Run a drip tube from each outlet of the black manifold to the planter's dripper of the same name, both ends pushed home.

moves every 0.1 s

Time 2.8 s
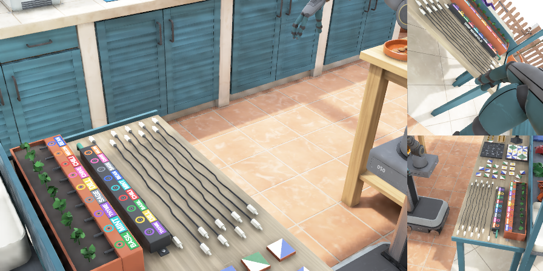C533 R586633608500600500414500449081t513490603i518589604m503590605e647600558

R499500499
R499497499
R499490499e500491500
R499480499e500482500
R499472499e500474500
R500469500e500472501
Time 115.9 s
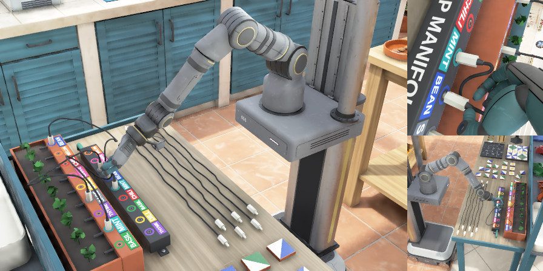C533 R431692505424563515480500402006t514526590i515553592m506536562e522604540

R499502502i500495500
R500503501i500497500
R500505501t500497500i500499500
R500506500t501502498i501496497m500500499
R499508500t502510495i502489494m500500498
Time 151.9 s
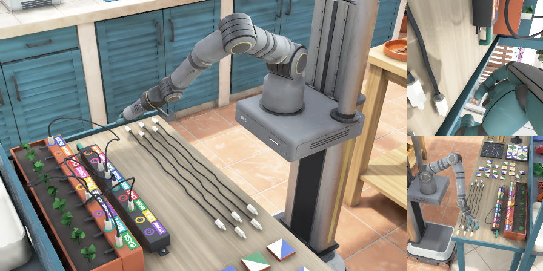C533 R437698579464571560414500448014t514520590i514556591m505536562e522607537

R500501500i499502500
R500500500500500500500i499504501
hold
R499503501
R499508502500499500500
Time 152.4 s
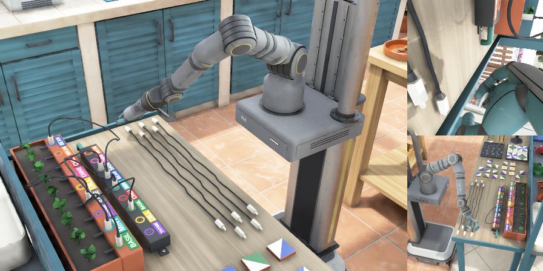C533 R437698579463571561415500448013t514521590i514557591m506536562e522608537

R498514504500497500500
R497518505500496500500
R496520506499495500500
R497522505499496500500
R498520505500497500500
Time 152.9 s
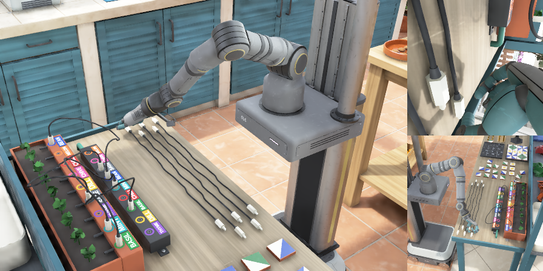C533 R436705581460571559417500444014t514521590i514557591m506536562e518613538

R499515503
R499510501500499500500t501505500i501496500
R500505500
R500503500i501496500
Ri500496500
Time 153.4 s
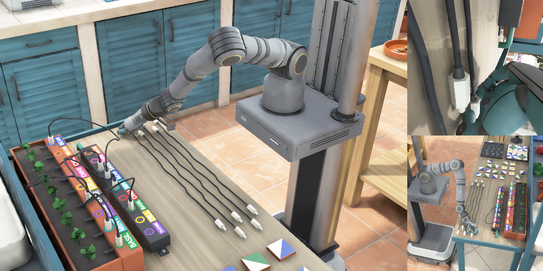C533 R436709581459571558418500443008t514524590i515554591m506536562e516616538

Rt500502500i500496500
Ri500496500
Rt501503500i501496500
Ri501495500
Rt501501499i501498499
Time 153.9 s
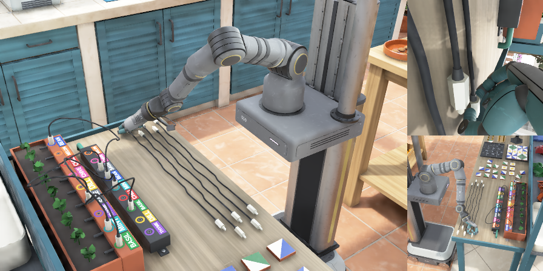C533 R435709581459571558418500442005t514527591i515551592m506536562e516616538

R501500502t501506496i501493496m500500498
R501498502t502512493i503488492m500500497
R500492501t502515493i503486492
R500487500t502513494i501488494m500500497
R498482498496502499500t502513494i498488494m500500497
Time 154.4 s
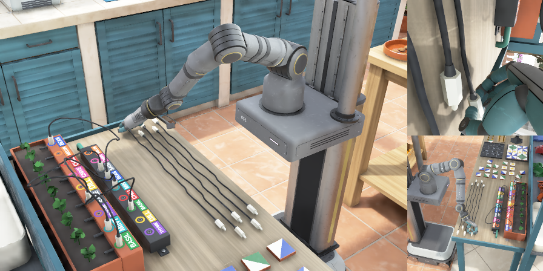C533 R436707581460571558418500443002t515529589i515549590m506536558e516614539

R497479496491504498500t501509496i501491496
R495478493485506497500t500505498i501495498m500500497
R495478492482507497500
R493478490479507497500m500500497
R493479489477508496500
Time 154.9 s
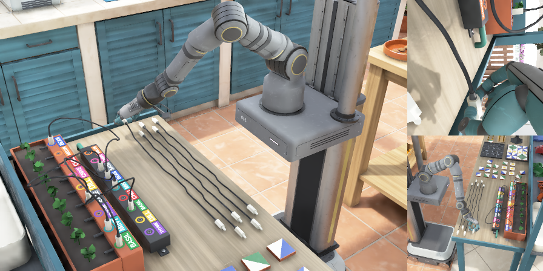C533 R434699578467583544413491451002t515528590i515549591m506536554e518603548

R492480488476508496500
R491480487476509496500t500507497i501493497m500501499
R491481486476509496500t500505497i501494497
R491482486476509496500t500507497i501493496
R490483486476509496500t501509496i502491495
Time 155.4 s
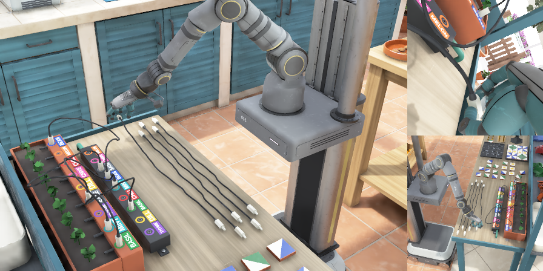C533 R431693572475595520408483465003t515528590i515549591m506537553e519594565

R490484485476508496500t501511495i502490495
R489485484476508496500t501512494i502489494
R489487484476508496500t502513493i503487492e498502537
R488488483476509496500t502514493e497506536
R487491482476509496500t502516492i503485491e495510535
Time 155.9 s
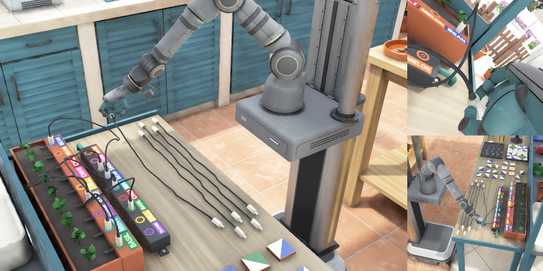C533 R427687564482598488403480484002t515529589i515549591m506537553e518594580

R487493482476509496500e494515536
R486494482476509496500e493518535
R486496481476509496500
R486497481476509496500
R486500481476509496500
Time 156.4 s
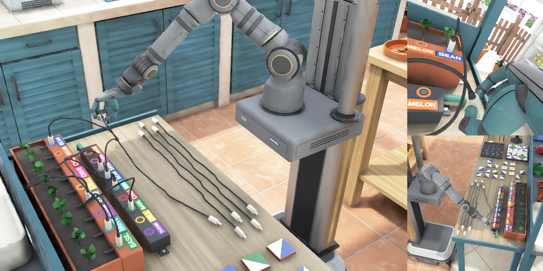C533 R421685556484590459401484503001t515529590i516549591m506537553e516601594

R486500480476509496500
R487502480476509496500t501513493i502486491
R488502479476509496500t501514493i502485491
R489503479476508496500t501512494i502486492m500501499
R489503479478508497500t501508496i501490494
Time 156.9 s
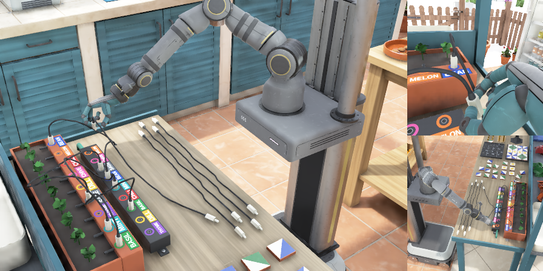C533 R416685547482572433402493519002t514529590i516549591m506538553e511610599

R490504479480507497500t501506498i500492496
R491505478484506498500t501507497
R492508479489504498500
R493510480
R495513484
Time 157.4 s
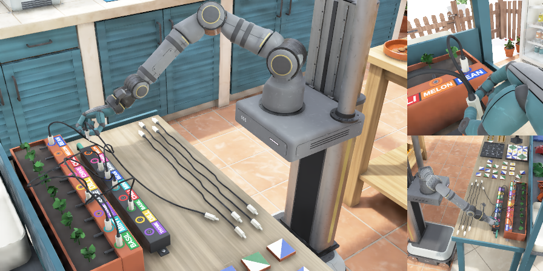C533 R413688538479560423403500526003t514528590i515549591m506538552e507617597

R496514487
R497513492
R498511495
hold
hold
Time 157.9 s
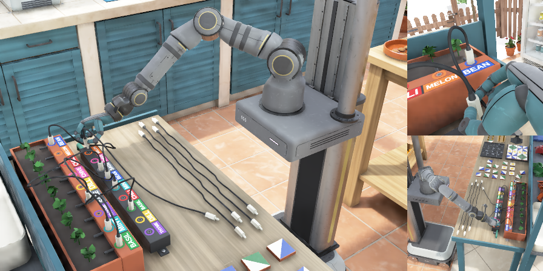C533 R412692535479560423403500526003t515528590i515549591m506538552e505620593

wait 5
R501500499
hold
hold
hold
hold
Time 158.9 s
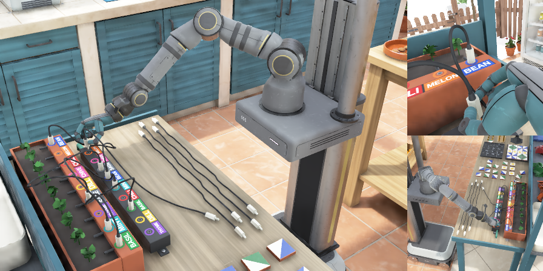C533 R412692535479560423403500526003t515528590i515549591m506538552e505620593

R500503500496500504500
R500507501492500507500
R501509501
R500508500495500504500
R500507500
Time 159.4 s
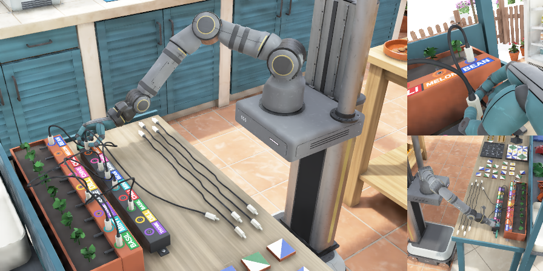C533 R412695535476553419404496526003t515528590i515549591m506538552e504623594

R500507500
R501508500
R501508500
R501510500t501509496i502491496
R501511499t501510495i502490495
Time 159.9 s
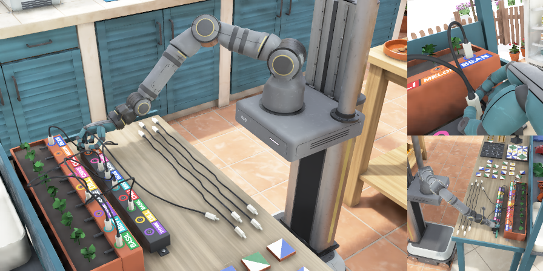C533 R412697535475552418404495526003t516529590i516549591m506538552e503626594

Rt501512494i503488494
R501507499t501513493i502487492
Rt500514493i503485491
Rt501516492i504484490
Ri503484490
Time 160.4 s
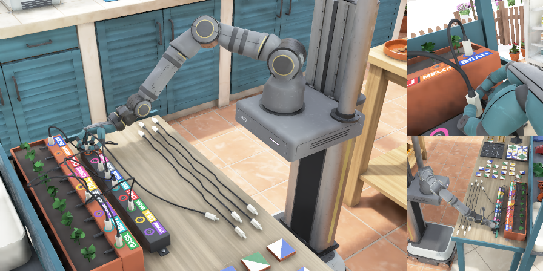C533 R412698535475552418404495526002t517530589i515549592m506538552e503626594

Rt500515492
hold
hold
hold
R501504499t500513493i503486491m500499501
R501502499t499505498i501494496m500499505
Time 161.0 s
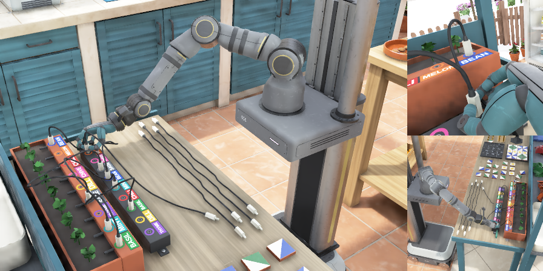C533 R412698535475552418404495526001t517530589i515550592m506538553e503627594

Rt498497500i500502499m499499508
R501500500t498494501i500505500
R500495500501501498500t497494501i499505500m500500505
R499488500501502497500i499504501m500500502
R499484500502502496500t499499501i499501500m500500502
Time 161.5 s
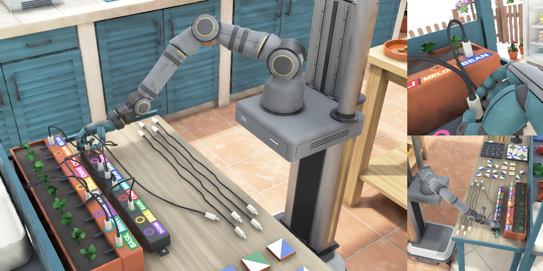C533 R412696535476553419404497527010t514524590i514555592m505537561e503625593

R499484500502502496500
R500488500i500499500
R500492500501501498500m500500501
Rt501500500
hold
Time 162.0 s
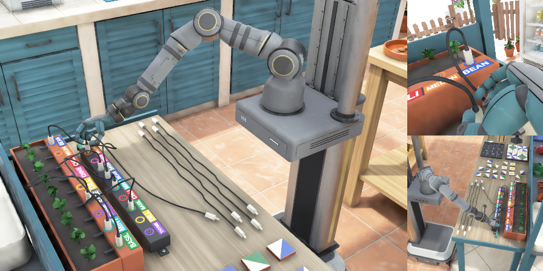C533 R412692535476556420404500529009t514524591i514555592m505537562e504620592

hold
R499500500t500502500i500497500
R499501500t500505500i501495500
Ri501495500
R500502500i501495500
R500503500i500497500
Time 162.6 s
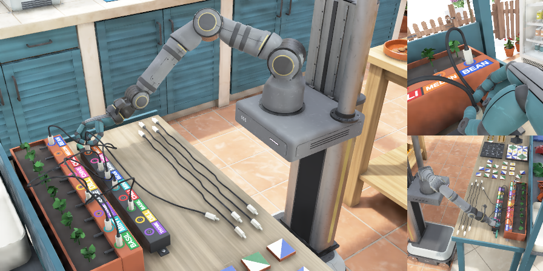C533 R412693535476556420404500529002t515529591i516549592m505537562e504620592

R500505500
R500506500
R500507500t500504497i501494497m500500499
R500510500t501511493i502488493m500500497
R501512499t502517489i504484489
